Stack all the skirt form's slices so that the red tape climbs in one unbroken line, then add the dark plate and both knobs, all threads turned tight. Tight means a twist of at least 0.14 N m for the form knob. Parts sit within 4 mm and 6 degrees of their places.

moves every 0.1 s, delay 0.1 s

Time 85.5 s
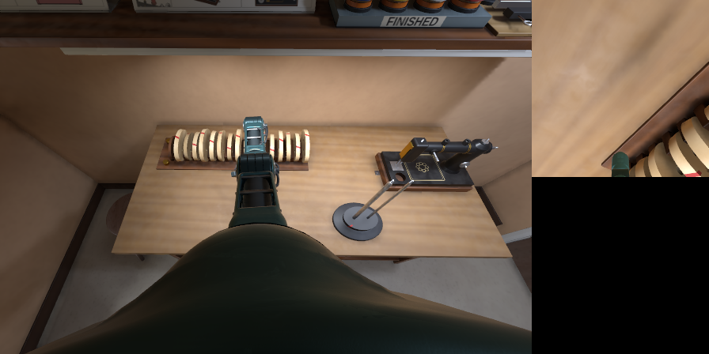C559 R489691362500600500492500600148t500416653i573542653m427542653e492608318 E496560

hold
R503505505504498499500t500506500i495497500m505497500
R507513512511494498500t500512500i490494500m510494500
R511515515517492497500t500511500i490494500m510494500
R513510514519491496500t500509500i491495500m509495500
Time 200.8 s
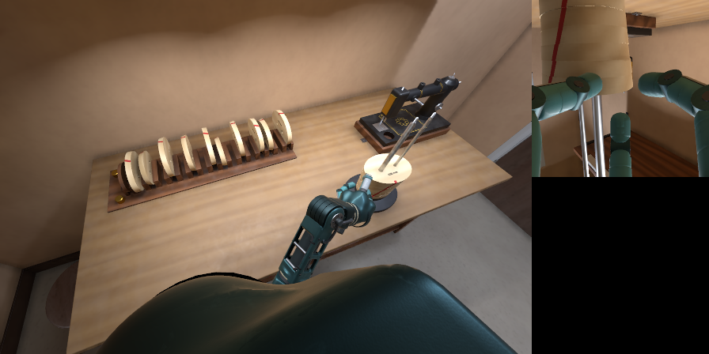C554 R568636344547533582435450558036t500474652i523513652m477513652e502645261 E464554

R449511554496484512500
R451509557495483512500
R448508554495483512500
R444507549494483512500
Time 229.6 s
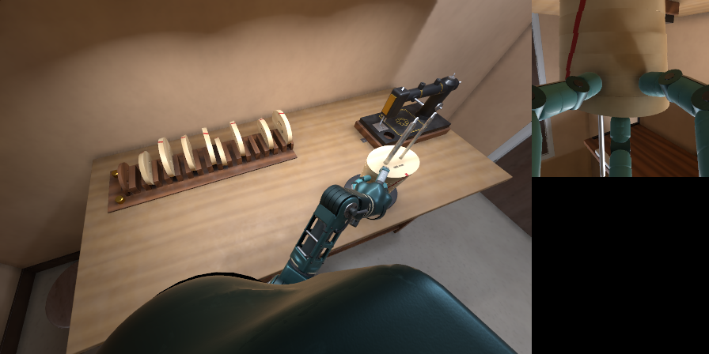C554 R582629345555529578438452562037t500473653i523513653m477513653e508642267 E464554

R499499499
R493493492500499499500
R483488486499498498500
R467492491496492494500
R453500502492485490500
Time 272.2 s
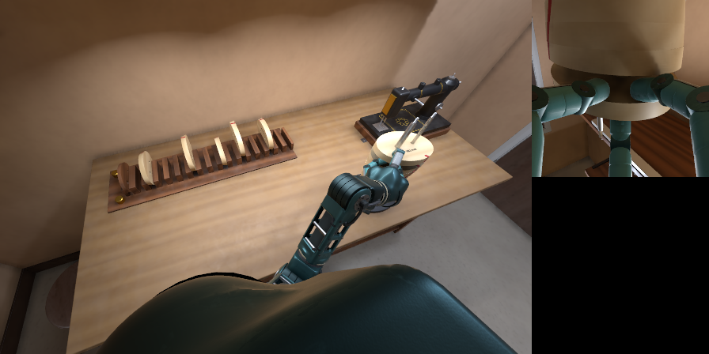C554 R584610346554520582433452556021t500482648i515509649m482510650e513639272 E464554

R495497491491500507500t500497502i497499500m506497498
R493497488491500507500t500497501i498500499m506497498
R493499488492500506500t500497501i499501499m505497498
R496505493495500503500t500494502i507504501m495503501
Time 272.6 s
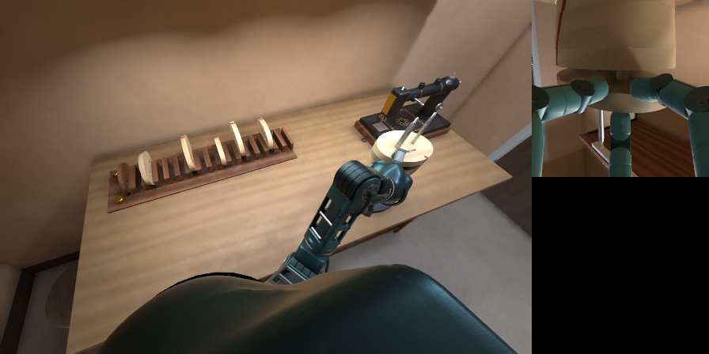C554 R582610343552536578438453563022t500479650i516509650m484509650e518635278 E464554

R500512498i508505503m492505503
R501514502
R501512503m497502501
R501506502
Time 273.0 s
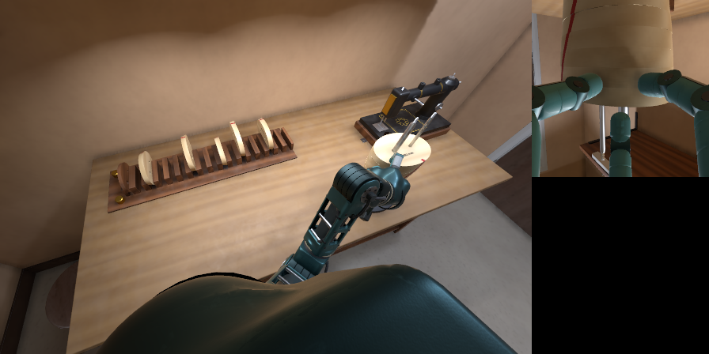C554 R582615342551539577438454564036t500474652i523513653m477513653e517636277 E464554

hold
R500500500
hold
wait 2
R492492492499499500500
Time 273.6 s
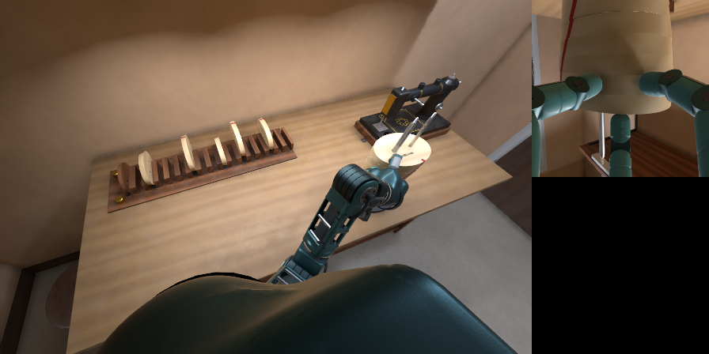C554 R582616343551539577438454564037t500474652i523513653m477513653e517637277 E464554

R482486485498497499500
R466490494494489494500
R454499509490481489500
R449504521488475486500
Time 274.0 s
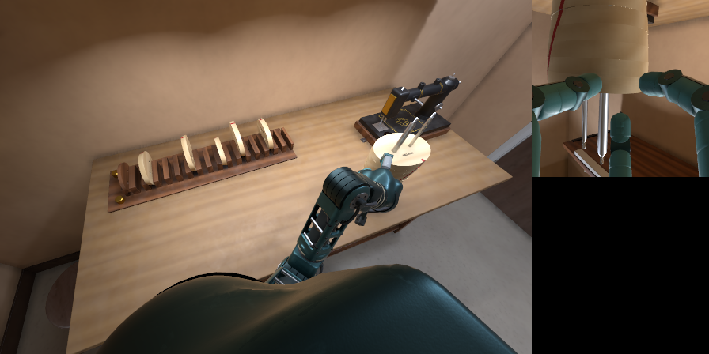C554 R571612340545541580429462559037t500474652i523513653m477513653e514637276 E464554

R449506528487473485500
R452508534486472485500
R455510538486471486500
R456511541487471486500
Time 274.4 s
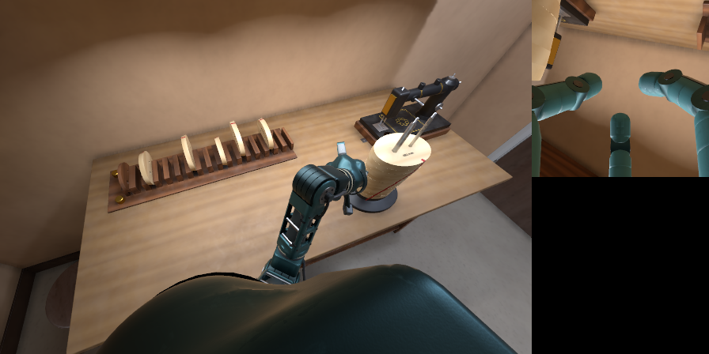C554 R550615353522550584406490531037t500474652i523513653m477513653e506640276 E464554

R455511542488471485500
R452511540488471484500
R451511538489471484500
R450511535489471484500
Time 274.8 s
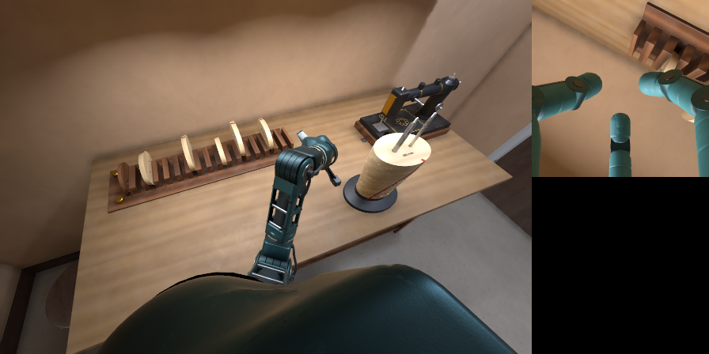C554 R529620370500563577402514489037t500474652i523513653m477513653e502638282 E464554

R449511534489472483500
R449512534490472483500
R448513535490471483500
R447513536490471484500
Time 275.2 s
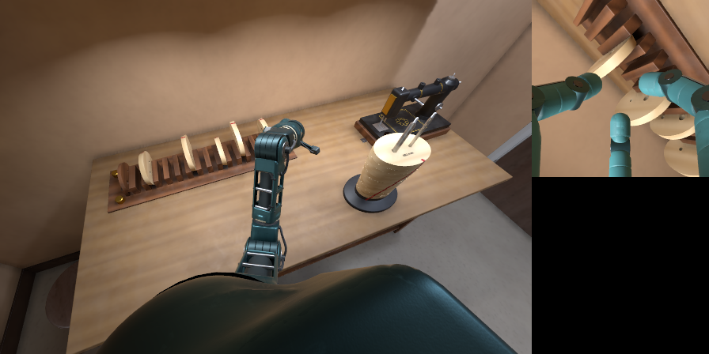C554 R507626384488576563421531447037t500474652i523513653m477513653e496634290 E464554

R447512536491471484500
R447512534492471483500
R449512530492473483500
R458510523494478486500
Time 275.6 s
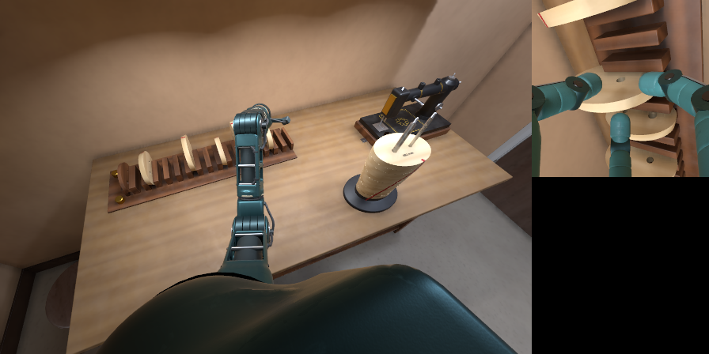C554 R484632398486588546460537416037t500474652i523513653m477513653e489625301 E464554

R469506515496484490500
R484503507498491495500
R495500502
hold
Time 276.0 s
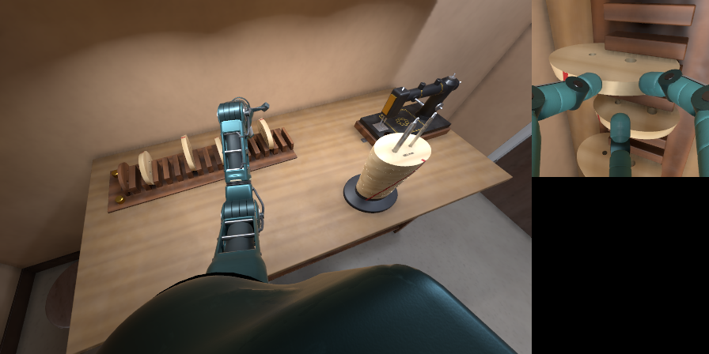C554 R473634404489592538483536408037t500474652i523513653m477513653e483618307 E464554

hold
hold
hold
R501501500
hold
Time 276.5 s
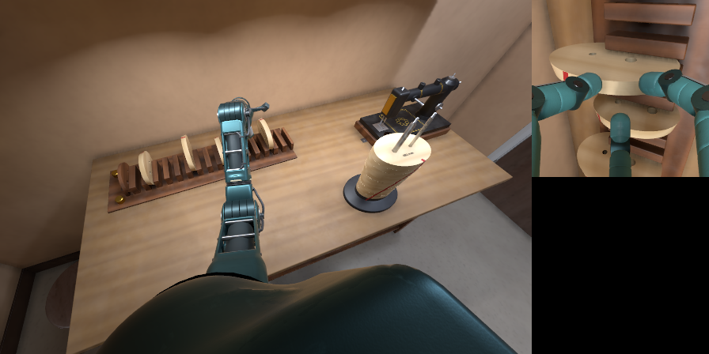C554 R473634404488592538482536408037t500474652i523513653m477513653e483618307 E464554

R500501500
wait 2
R500500500
R500504501
R499511502502500501500
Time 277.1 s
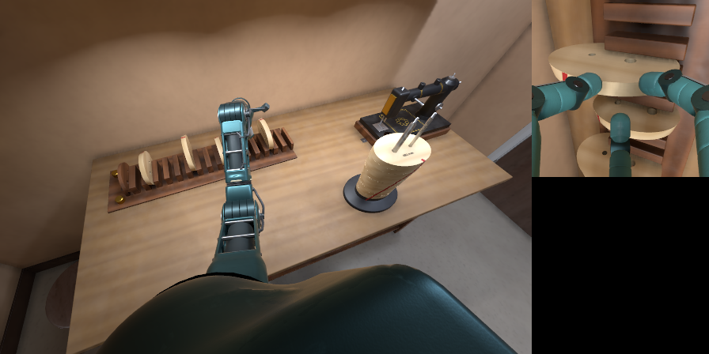C554 R473635404488592538482536408037t500474652i523513653m477513653e484618307 E464554

R498516504
R498515505
R498512505
R498511505
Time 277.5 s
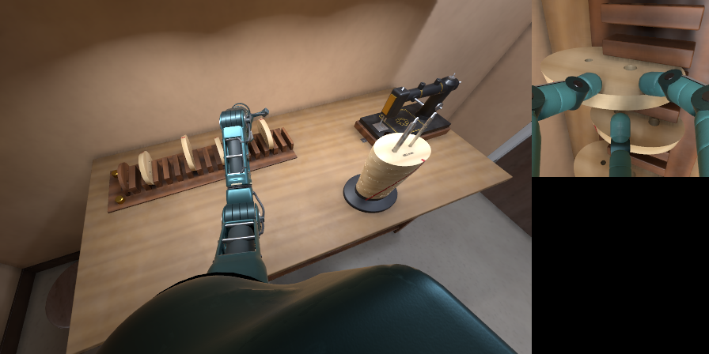C554 R472641406488591540482537409037t500474652i523513653m477513653e484620306 E464554

R499509504
hold
hold
hold
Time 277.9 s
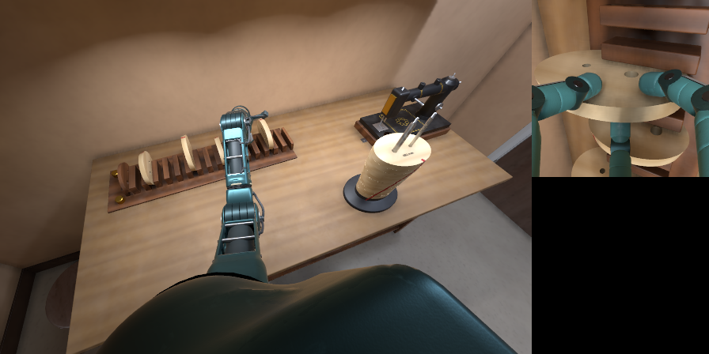C554 R472644407488591540482537409037t500474652i523513653m477513653e483620306 E464554

hold
Rt500502500i497498500m503499500
R500500500500499500500t500504500i495497500m504497500
Rt500504500
R500500500500499501500t500504501i495497500m505497500
Rt500504501i495497500m505497500
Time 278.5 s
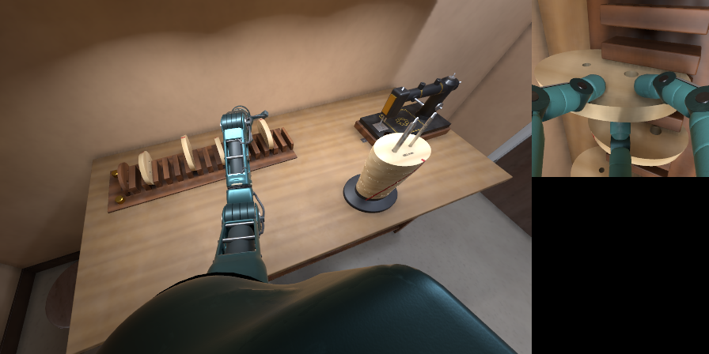C554 R472644407487591540483537409028t500477652i519511653m480511653e484620306 E464554

R501500500t500505500i499499500m501500500
Rt500507499i500500499
R501500501500499501500t500507499
R501500501499498501500t500506499
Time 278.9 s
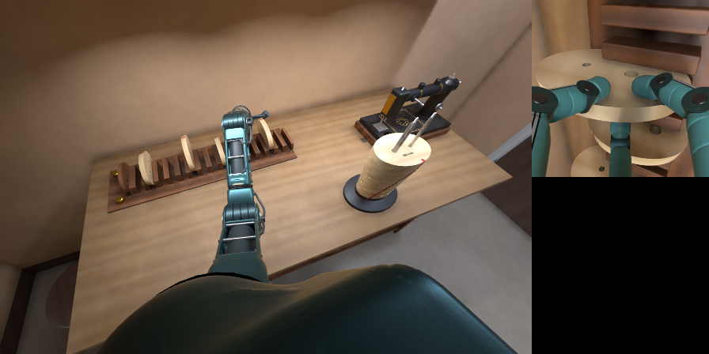C554 R472644407486591540483537409024t500482653i517510653m480512653e484620306 E464554

R501500501499498502500t500506500
R501500501499498502500t500506499
R502500501499497502500t500506499
R502500501499497502500t500503498i499499499m504497498
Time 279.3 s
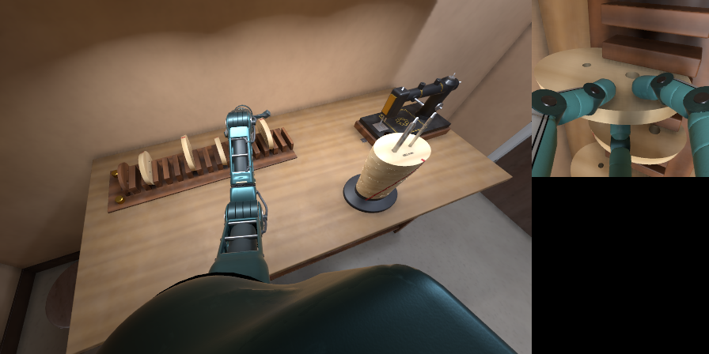C554 R473644407483591538485535408022t500487653i518510652m478512654e485619307 E464554

R502500501499497502500t500513493i485491492m519489491
Rt500524485i472484481m533481479
R501500500500499501500t500530479i467481473m540477469
R500500500i475485479
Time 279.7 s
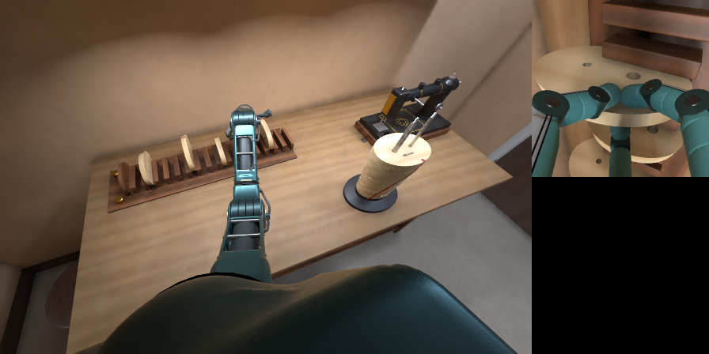C554 R473644407479591536487534407010t500493650i507504647m478512653e487618308 E464554

R501499499t500524483
R502493493501500501500
R505486486503500502500
R508479478505500502500
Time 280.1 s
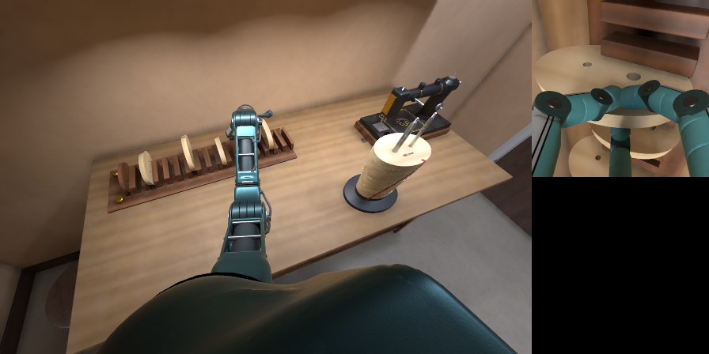C554 R474642406478590537487535407009t500495649i506504646m478513653e488619307 E464554

R510472472506500502500
R512465465507500503500
R515462461508501504500
R525462463508504508500
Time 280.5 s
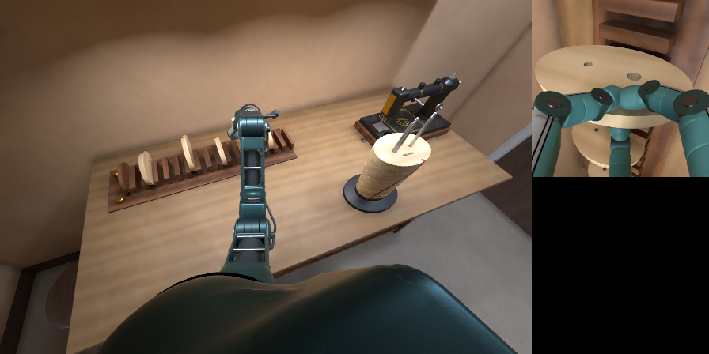C554 R478629393475585546485543411009t500495649i506504646m478513653e490626300 E464554

R536464468508509513500
R548468476507514518500
R556470483506518522500
R560470486507519524500
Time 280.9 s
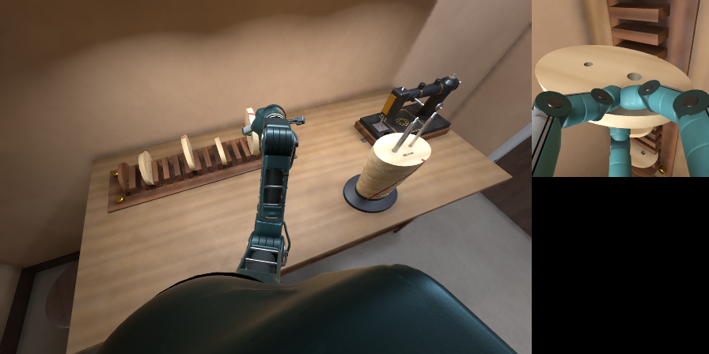C554 R495615382467573559462548420009t500495649i506504646m478513653e498632292 E464554

R560469484508519523500
R560469481508519522500
R559470479509519523500
R558473478509519523500
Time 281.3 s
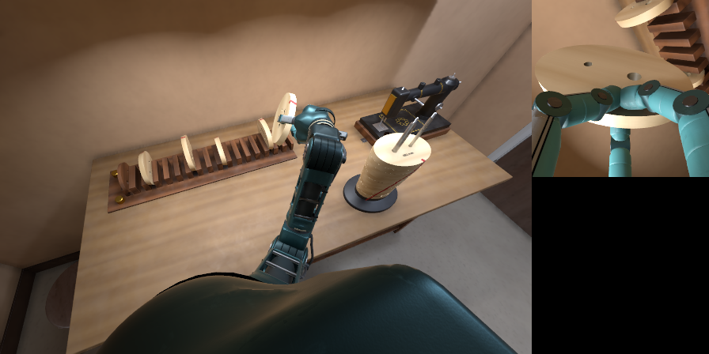C554 R520601375464553577428536441009t500495649i506504646m478513653e511632288 E464554

R558476477509519523500
R557475475510518523500
R556474472511517522500
R555472470512517520500
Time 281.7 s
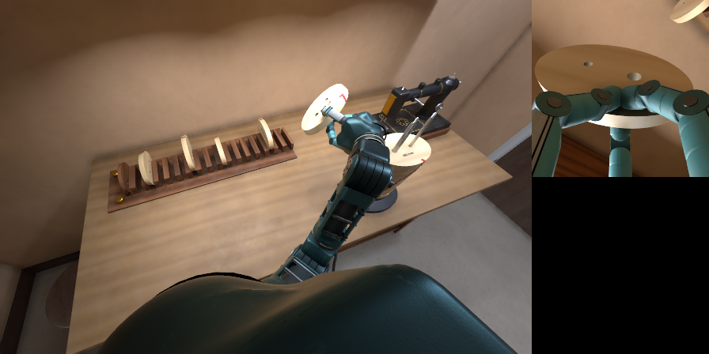C554 R545590365472530591407514467009t500495649i506504646m478513653e522632282 E464554

R554472469513516519500
R554474469513516519500
R555479471513516521500
R555489477513515523500
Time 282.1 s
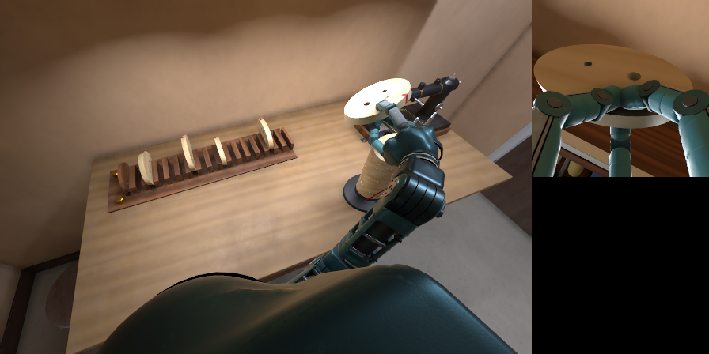C554 R569578352490507599401489490009t500495649i506504646m478513653e531630275 E464554

R553500483512513524500
R544508490509510521500
R532511495506508516500
R517508498503505509500
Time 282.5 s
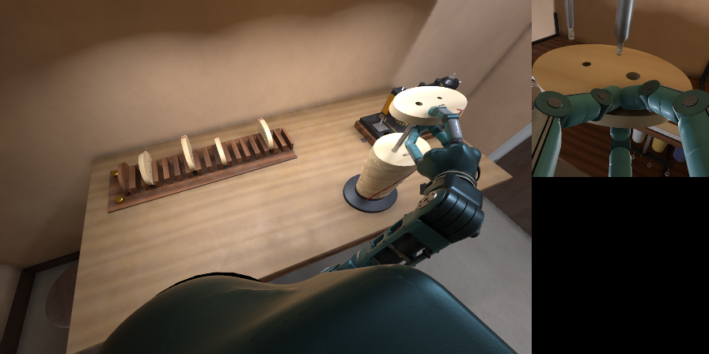C554 R590578346507491599409459503008t500495649i506504646m478513653e537629270 E464554

hold
hold
hold
hold
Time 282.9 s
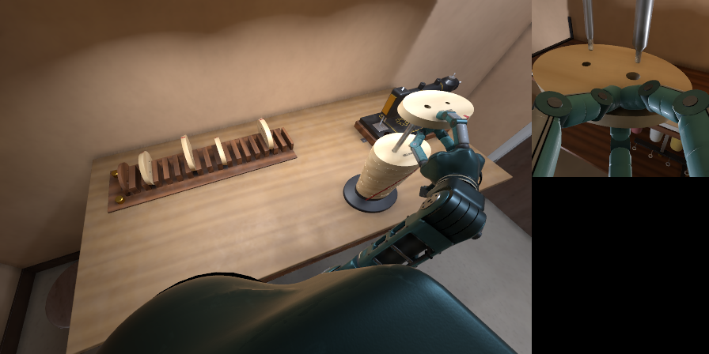C554 R593579346511490599411454505008t500495649i506504646m478513653e537629269 E464554

hold
R499499500
hold
hold
R499499500
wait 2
R501501501501497500500
R502502502501495500500
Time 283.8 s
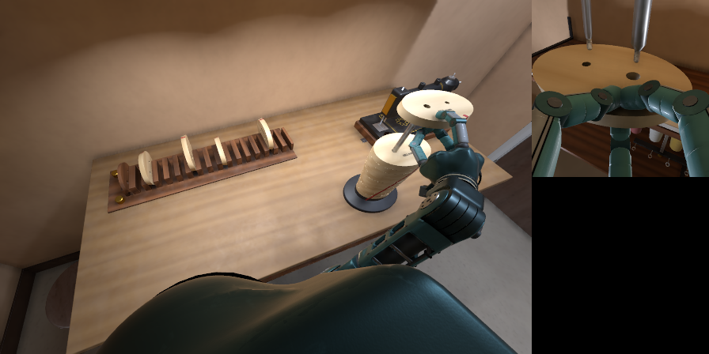C554 R593579346510490599411454505008t500495649i506504646m478513653e537629270 E464554

R503503501501494500500
R502503500502494499500
R500505500
R499507500
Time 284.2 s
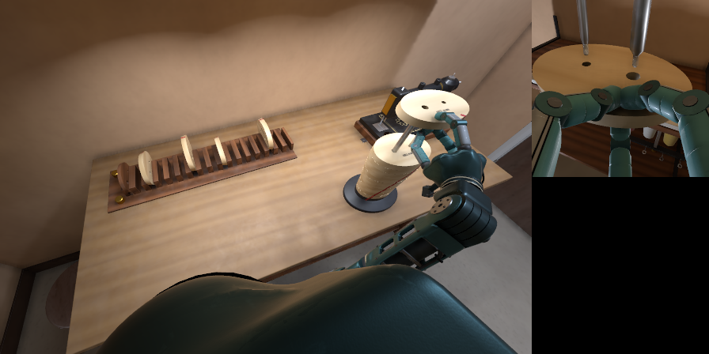C554 R594581347502488599411454496008t500495649i506504646m478513653e538629268 E464554

R499509500500500500500
R500510500
R500512499
R500515499
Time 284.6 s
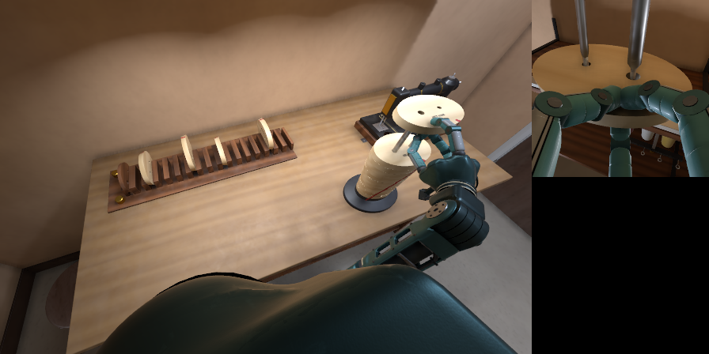C554 R594585347502488599411454496008t500495649i506504646m478513653e537630267 E464554

R500520500
R500525500
R499528500
R499527499
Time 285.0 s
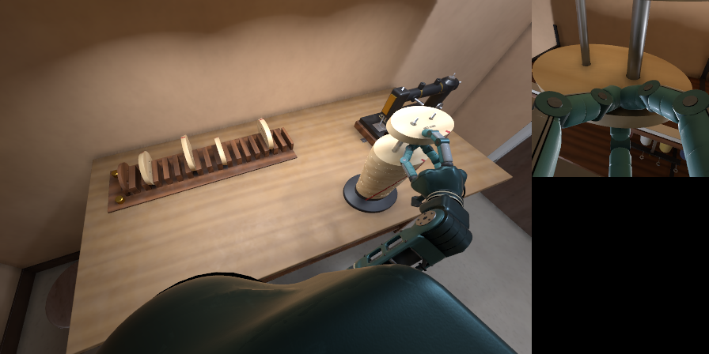C554 R594594347502488599411454496008t500495649i506504646m478513653e532634265 E464554

R499517500
R500506500
hold
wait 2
R500503499498500500500t500522483i477487480
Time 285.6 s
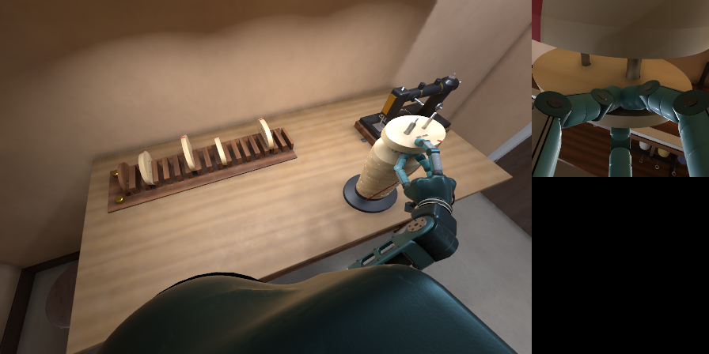C554 R594600347502488599411454496008t500495649i506504646m478513653e529636263 E464554

R499506499497500501500t500513490i485491489m533481479
R499506499495500501500t500495499i502501500m515491492
R499506499494500501500t500481503i515509506m501500499
R499505498492500501500t500479504i518510507m499500499
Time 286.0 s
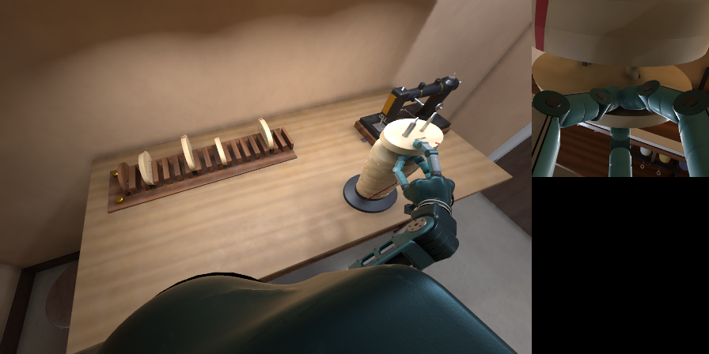C554 R593602346502493600412453498010t500493649i506504646m478513654e529636263 E464554

R499504498490500501500t500480504i518511506m499501499
R500503499489500501500t500487501
R500503499488500501500t500495500i502501500
R500501499487500501500t500501499
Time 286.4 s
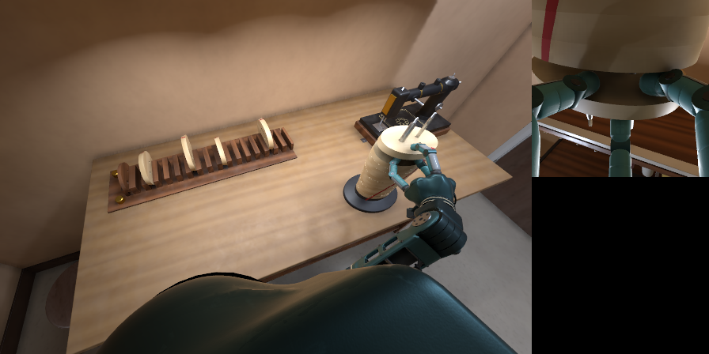C554 R593605346502507600412452505040t500470653i525514653m478513652e532634265 E464554

R499500499486500502500t500505500i497498499
R499499500485500502500t500505500
R500498499485500501500t500505500
R500498495486500501500t500506498i493496498m506496498
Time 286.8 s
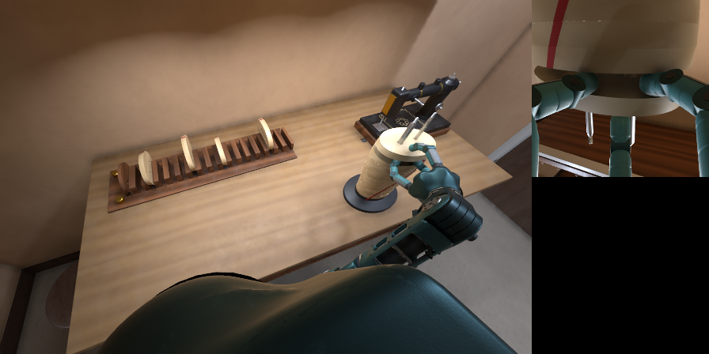C554 R593606345502526596413452515038t500471653i523513652m477513652e537629269 E464554

R500498491488500501500t500510496i487493495m512493495
R500498489489499500500t500509496m512493495
R500499490490500500500t500502500i496498499m504498499
R500504494494500500500t500494503i508504503m493504503
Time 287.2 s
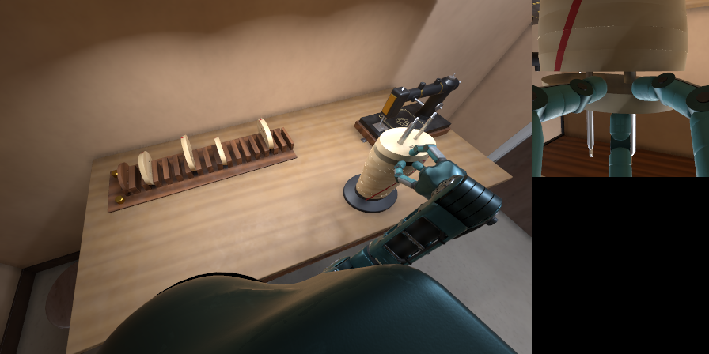C554 R593606342501544590414455523021t500480650i516509650m484509650e542624273 E464554

R500510498t500493503i509505503m491505503
R500512501m493504502
R500511503i503502500
hold
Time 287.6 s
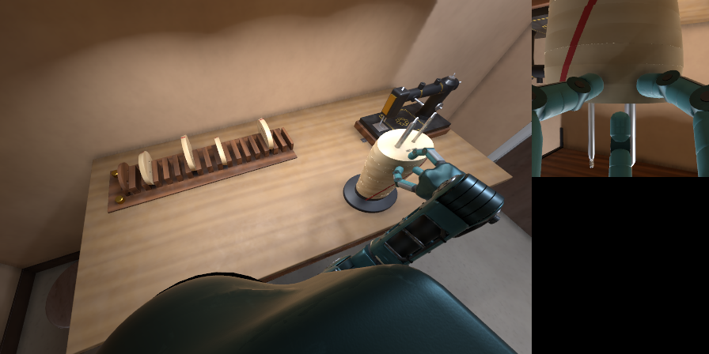C554 R593609341501549587414456525035t500474652i522513652m478513652e542624273 E464554

R500502501
hold
hold
R498492489
R493486479499498498500
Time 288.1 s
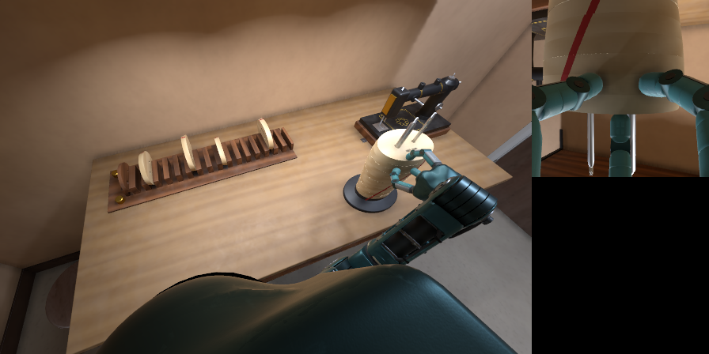C554 R593611341501548587414456525036t500474653i523513652m477513652e541625273 E464554

R474489479498493493500
R454497487497488488500
R438505500497484485500
R431509511496482484500
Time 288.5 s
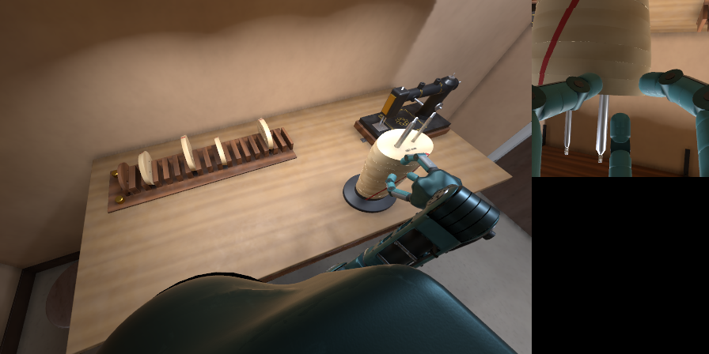C554 R583607334498551586408465519036t500474653i523513652m477513652e538628271 E464554

R431512522496481486500
R434514529496481487500
R436515533497481488500
R437515534497481489500
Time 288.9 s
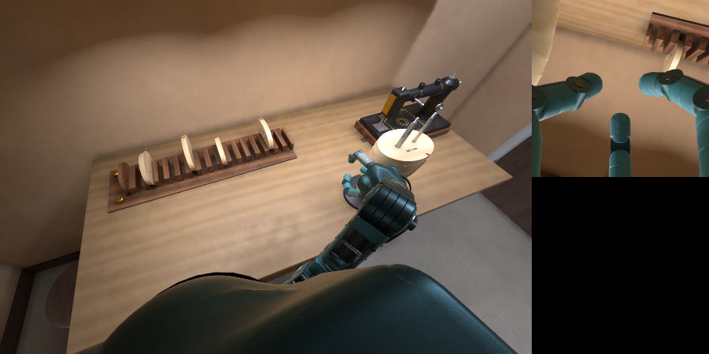C554 R554612341488557581401487495036t500474653i523513652m477513652e523636273 E464554

R436515533497482489500
R435515531497482488500
R434515527498481487500
R433515524498481487500
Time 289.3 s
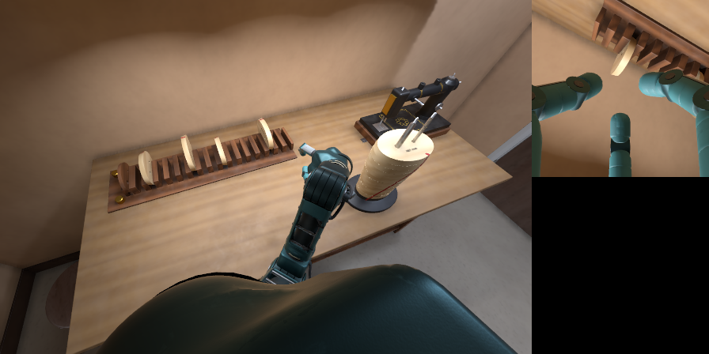C554 R526618355477564573405503468036t500474653i523513652m477513652e508639277 E464554

R432516522498481486500
R431515522498482485500
R430515521499482485500
R430515520500482486500
